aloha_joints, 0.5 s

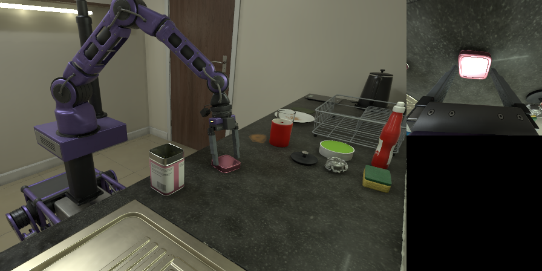R joints -29 38 -6 92 -10 39 47, 574 207 29, 25 -7 -96, 27 96 0, 80. Torso joints 74. Camera 951 -416 404, -56 73 -38, 78 62 3
[-0.498, 0.657, -0.099, 1.605, -0.177, 0.685, 0.828, 1.00, 0.074]

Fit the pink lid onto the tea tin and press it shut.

[-0.498, 0.659, -0.099, 1.606, -0.177, 0.681, 0.830, 0.96, 0.074]
